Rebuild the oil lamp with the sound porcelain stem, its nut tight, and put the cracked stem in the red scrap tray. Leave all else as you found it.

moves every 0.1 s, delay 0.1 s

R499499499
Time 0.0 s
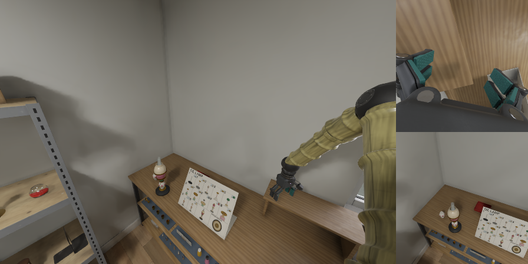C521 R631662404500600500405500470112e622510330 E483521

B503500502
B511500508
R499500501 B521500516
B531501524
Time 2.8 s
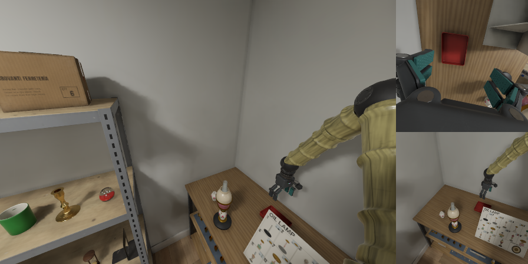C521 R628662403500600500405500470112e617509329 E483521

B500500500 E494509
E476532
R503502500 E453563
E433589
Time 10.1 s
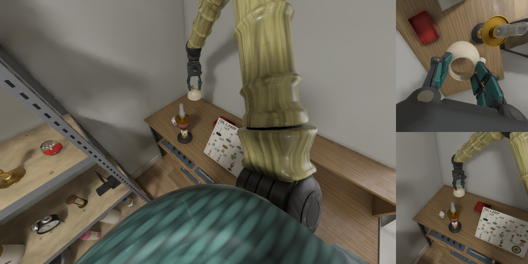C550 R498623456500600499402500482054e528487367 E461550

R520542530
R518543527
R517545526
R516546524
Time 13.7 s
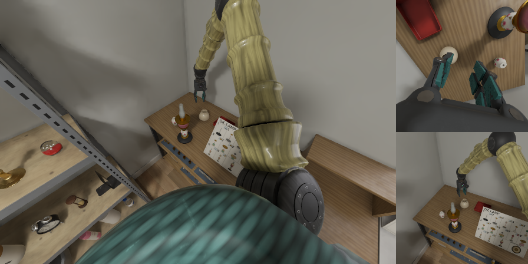C550 R501646461500600501401500483048e527503379 E461550

R476460466
R476462465
R475464463
R474466462
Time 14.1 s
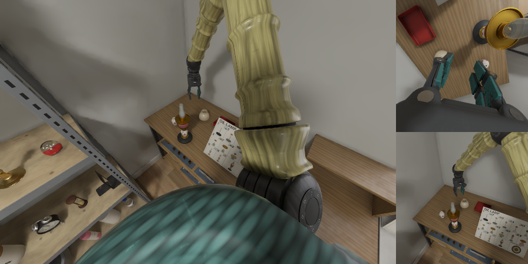C550 R490628444500600501401500483048e522487366 E461550

R473468461
R473471460e490472469
R472476459
R473483460
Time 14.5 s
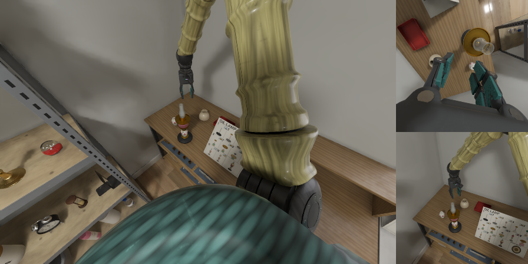C550 R481617429500600501401500483048e517474353 E461550

R478495468
R486508479
R493515491499499500500
R498515498
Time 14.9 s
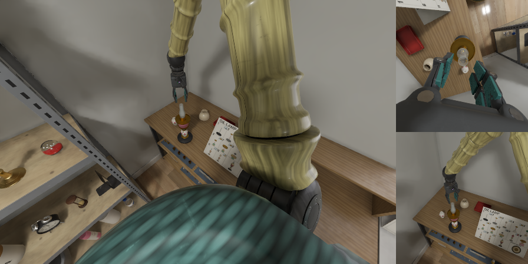C550 R474619419500600500402500482048e512472348 E461550

R500508500
R500502499
hold
hold
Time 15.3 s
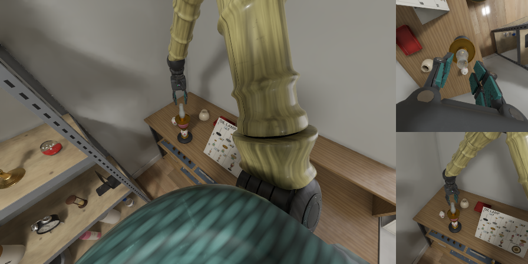C550 R474621419500600500402500482048e512473350 E461550

R500509500
R500518500
R499521500
R499519500
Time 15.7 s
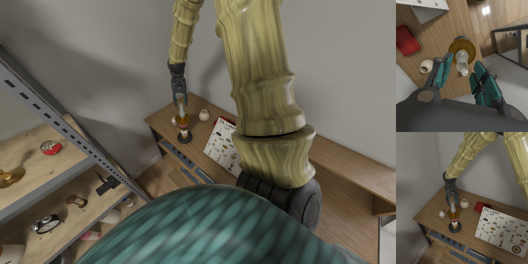C550 R474627419500600500402500482048e510476352 E461550

R500514499
R500509499
R500506499
R500504500
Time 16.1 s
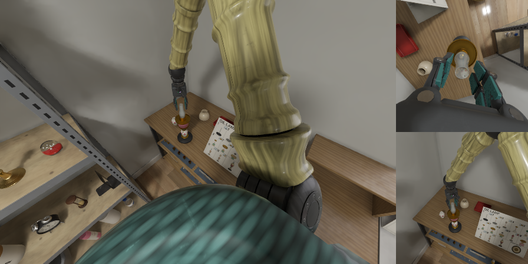C550 R474632419500600500402500482048e508479355 E461550

hold
hold
R500499499500500500474
hold
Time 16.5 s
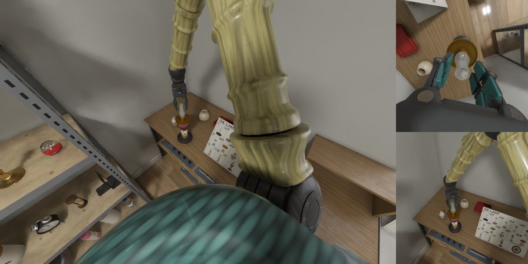C550 R474632419500600500402500482045e508479355 E461550

hold
hold
R500500500500500500494
hold
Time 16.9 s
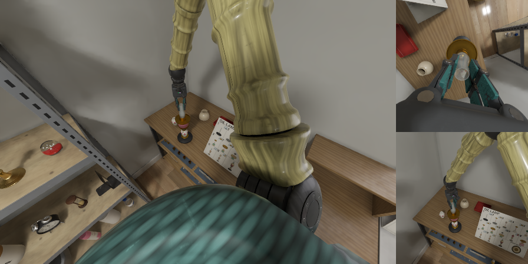C550 R474632419500600500402500482025e508479355 E461550

hold
R500493500
R500486500
R499478500
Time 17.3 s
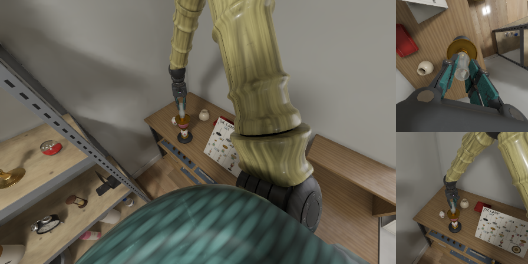C550 R474630419500600500402500482025e509477353 E461550

R499476502
R495479511
R491487522
R487500535
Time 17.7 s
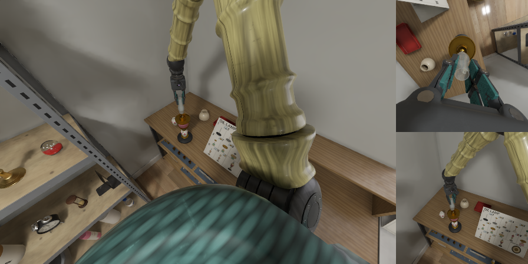C550 R472621424500600500402500482025e510476352 E461550

R484510544
R483518546
R483522544
R483526541
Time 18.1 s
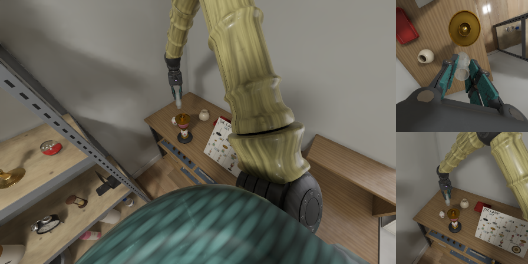C550 R465628443501600499402500482025e505490364 E461550

R484529540
R485532539
R486534537
R487537534
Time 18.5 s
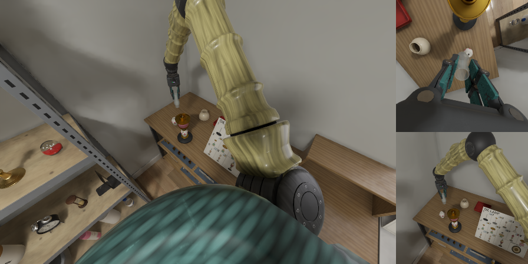C550 R458641460501600499402500482025e499510375 E461550

R488540532
R488542529
R489544526
R491546522
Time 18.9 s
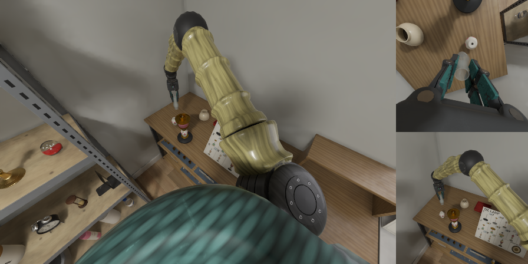C550 R453662474501600499402500482025e495533384 E461550

R493548519
R495549514
R496547509
R497538505
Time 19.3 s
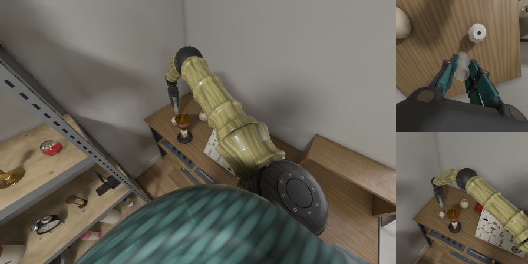C550 R451680480500600499402500482025e492558387 E461550

R499528501
R499518499
R499511498501501500500
R499505499
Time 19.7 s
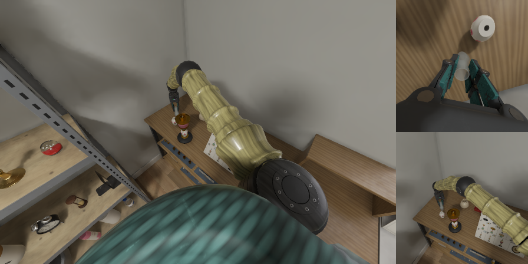C550 R450689480500600500402500483025e491566388 E461550

R500504499
hold
hold
R500501500500500500523
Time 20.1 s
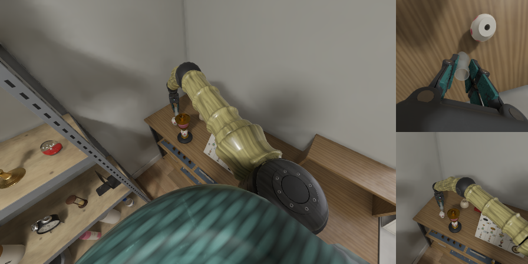C550 R450690480500600500401500483025e491567388 E461550

hold
hold
hold
R500497499
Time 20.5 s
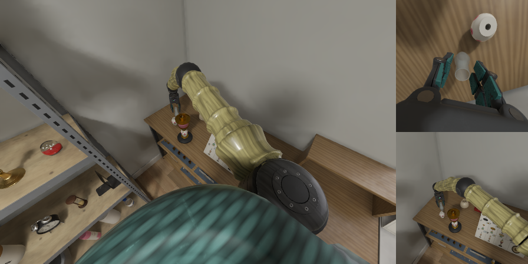C550 R450690480500600500401500483048e491567388 E461550

R500488499
R500477498
R501464493
R504455487
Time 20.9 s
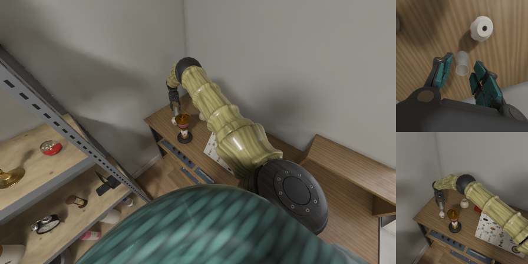C550 R451682479500600500401500483048e492557387 E461550

R507452479
R510456472500500500508e511438491
R512461466
R514465463
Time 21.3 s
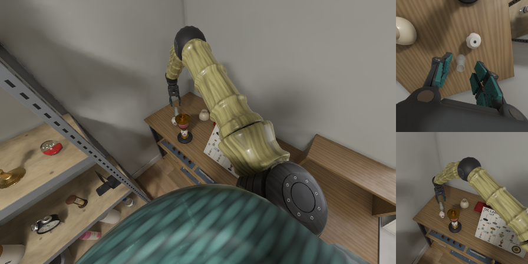C550 R455663468499600501401500483056e496530383 E461550

R514468459
R515472457
R516475454
R517478454
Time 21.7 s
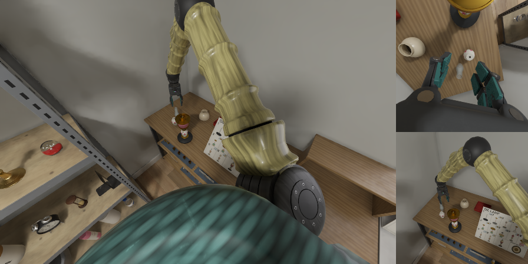C550 R462651450499600502401500483056e500507374 E461550

R517481453498499499500
R517484452
R518487452499500499500
R517491454
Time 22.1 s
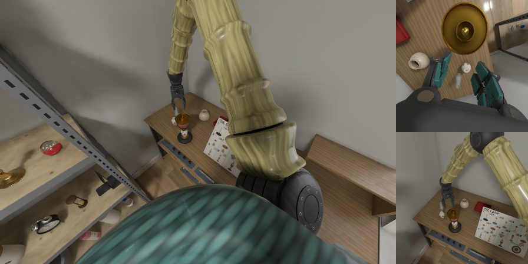C550 R470644430500600501402500482056e504491364 E461550

R513497464
R508503477
R504509489
R501512497
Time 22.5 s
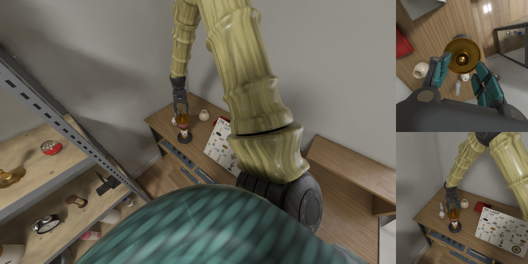C550 R474644419500600501402500482056e505486361 E461550

R500508499
hold
hold
hold
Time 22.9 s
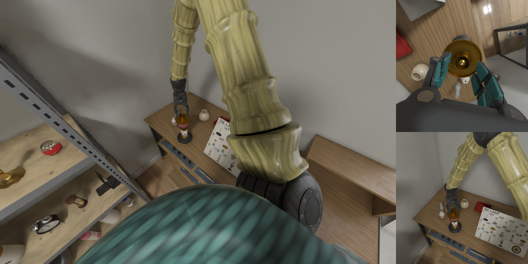C550 R474646419500600500402500482056e504488362 E461550

R500500500
R500504500
R500509499
R500513499
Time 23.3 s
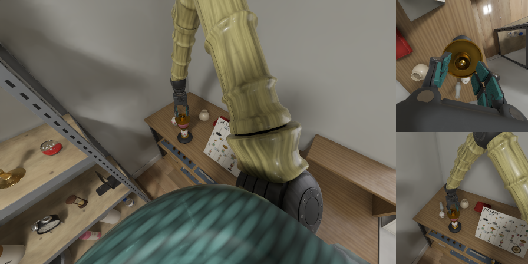C550 R474648419500600500402500482056e504489362 E461550

R500513499
R500511499
R500508500
R500505500
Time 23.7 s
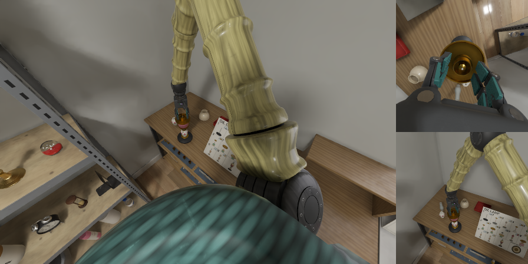C550 R474653419500600500402500482056e502492365 E461550

R500503499
R500502499
hold
R500500500500500500475
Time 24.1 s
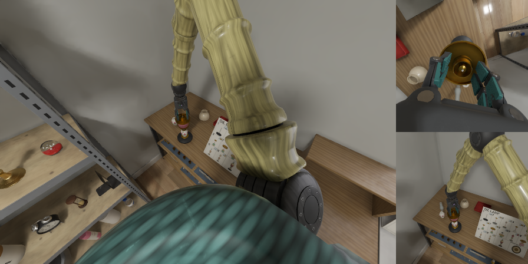C550 R474654419500600500402500482056e502493365 E461550

hold
hold
hold
hold
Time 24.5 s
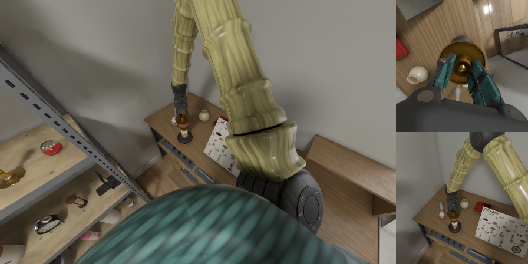C550 R474654419500600500402500482038e502493365 E461550

hold
R499492499
R499482500500500500490
R500472502
